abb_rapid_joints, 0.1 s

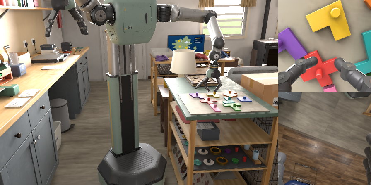R joints -6 139 1 98 -73 47 19, 430 -505 1295, 0 0 -100, 0 100 0, 126, tips 0 -75 145, 23 74 147, 0 74 147, -23 74 147. L joints 78 75 -113 108 -58 -13 -24, 382 427 856, 0 0 -100, 81 59 0, 26, tips 0 25 145, 23 -102 130, 0 -19 146, -23 -101 131. Torso joints 839. Base. Camera 1422 -739 1365, -82 47 -33, 50 86 -2
T_ROB_R: MoveAbsJ [-5.9,139.4,1.1,98.3,-73.0,47.3,18.9], vmax, fine, tool0;
T_ROB_R: g_MoveTo 126.1;
T_ROB_R: Set_thumb [0.0,-75.3,145.1];
T_ROB_R: Set_index [23.0,73.6,146.7];
T_ROB_R: Set_middle [0.0,73.6,146.7];
T_ROB_R: Set_ring [-23.0,73.6,146.7];
T_ROB_L: MoveAbsJ [78.3,74.8,-112.9,108.0,-57.9,-13.2,-23.9], vmax, fine, tool0;
T_ROB_L: g_MoveTo 26.2;
T_ROB_L: Set_thumb [0.0,25.0,144.8];
T_ROB_L: Set_index [23.0,-101.7,130.0];
T_ROB_L: Set_middle [0.0,-18.9,146.2];
T_ROB_L: Set_ring [-23.0,-101.1,130.6];
Set_torso [839.4];
Set_base [0.0,0.0,0.0];

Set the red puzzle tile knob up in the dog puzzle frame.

T_ROB_R: MoveAbsJ [-5.8,139.4,1.0,98.3,-73.0,47.3,18.9], vmax, fine, tool0;
T_ROB_L: MoveAbsJ [77.5,70.6,-111.5,107.9,-59.0,-13.9,-15.5], vmax, fine, tool0;
T_ROB_L: g_MoveTo 25.6;
T_ROB_L: Set_thumb [0.0,22.3,144.8];
T_ROB_L: Set_index [23.0,-102.6,128.2];
T_ROB_L: Set_middle [0.0,-20.5,146.7];
T_ROB_L: Set_ring [-23.0,-103.2,127.9];
Set_base [0.2,0.0,0.0];
